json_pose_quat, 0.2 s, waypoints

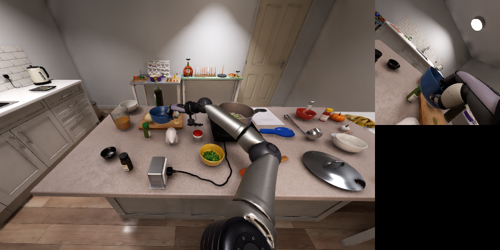R 522 -443 1117, 49 19 -85, 83 21 52, 0, tips 11 34 103, 17 44 105, 3 42 105, -11 44 103. Base. Head -51 35. Camera 105 -72 1467, 51 -63 -58, -78 -63 0
{"arm": {"position": [0.522, -0.443, 1.117], "rotation": [0.141, 0.584, 0.765, 0.231], "gripper": 0.000, "thumb": [0.011, 0.034, 0.103], "index": [0.017, 0.044, 0.105], "middle": [0.003, 0.042, 0.105], "ring": [-0.011, 0.044, 0.103]}, "base": [0.000, 0.000, 0.000], "head": [-0.895, 0.618]}

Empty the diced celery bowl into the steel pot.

{"arm": {"position": [0.545, -0.400, 1.074], "rotation": [0.133, 0.493, 0.830, 0.223], "thumb": [0.012, 0.069, 0.080], "index": [0.015, 0.019, 0.088], "middle": [0.005, 0.028, 0.097], "ring": [-0.010, 0.038, 0.101]}, "head": [-0.884, 0.618]}
